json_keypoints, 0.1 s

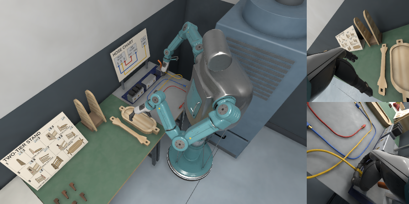R 187 -570 32, -19 -25 -95, 66 69 -31, 2, tips 19 34 106, 19 58 107, 6 45 63. L 468 63 286, 0 0 -100, -100 0 0, 96, tips 15 12 123, 21 -106 124, 4 -106 125. Base. Camera 475 750 1315, -8 -61 -79, -99 13 0
{"right": {"points": [209.6, -540.0, 146.3, 180.1, -577.6, 35.7, 194.5, -562.6, 28.9], "thumb": [18.8, 34.4, 105.9], "index": [19.0, 57.9, 107.1], "middle": [6.3, 44.7, 63.1]}, "left": {"points": [468.3, 62.7, 405.9, 410.4, 62.7, 285.9, 526.4, 62.7, 286.0], "thumb": [15.2, 12.0, 123.1], "index": [21.2, -105.6, 124.2], "middle": [4.1, -106.2, 125.3]}, "base": [0.0, 0.0, 0.000]}

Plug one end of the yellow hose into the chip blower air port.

{"right": {"points": [217.1, -548.2, 147.1, 188.7, -585.7, 36.2, 202.0, -572.1, 30.0], "thumb": [20.7, 53.9, 94.8], "index": [22.5, 39.1, 94.1], "middle": [6.3, 44.7, 63.0]}, "left": {"points": [468.8, 62.0, 405.8, 410.8, 62.0, 285.8, 526.8, 62.0, 285.8]}, "base": [0.0, -0.1, 0.000]}
